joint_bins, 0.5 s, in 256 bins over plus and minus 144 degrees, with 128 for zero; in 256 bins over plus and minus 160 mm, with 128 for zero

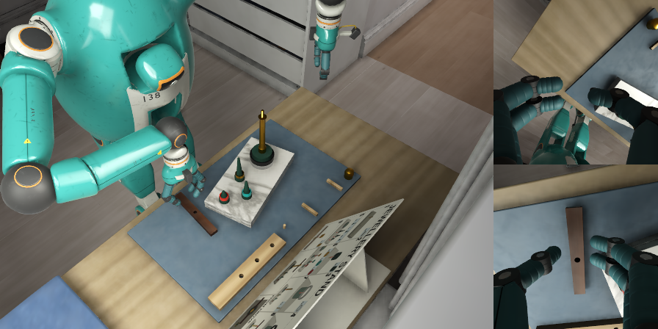R joints 77 54 -80 125 71 -80 5, 336 -126 62, 0 0 -100, 11 99 0, 34, tips 0 -26 145, 12 25 147, -12 25 146. L joints 86 92 -71 117 -80 83 -5, 401 340 223, 1 0 -100, 65 -76 0, 26, tips 0 22 129, 12 -21 130, -12 -21 131. Torso joints 469. Base. Camera 915 -479 980, -45 45 -77, 73 69 -2

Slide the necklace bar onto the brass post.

125 126 126 125 124 130 127 68 128 128 128 128 128 128 128 128 128 128 128 128 128 128 128 128 51 128 128 128 128 128 128 128 128 128 128 128 128 128
